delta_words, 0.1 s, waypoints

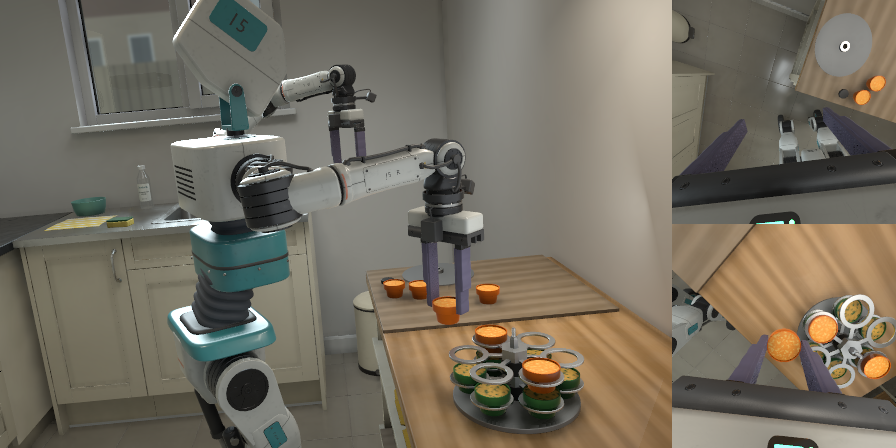R 167 374 966, 0 100 1, 66 1 -75, 53. L 21 207 1646, 0 100 0, 47 0 -88, 128. Base. Camera 1373, -2 22 98, 100 8 0

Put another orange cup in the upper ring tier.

R right 23 up 5 near 95 tipnear 1 ccw 1 close 3 L right 0 B500500500
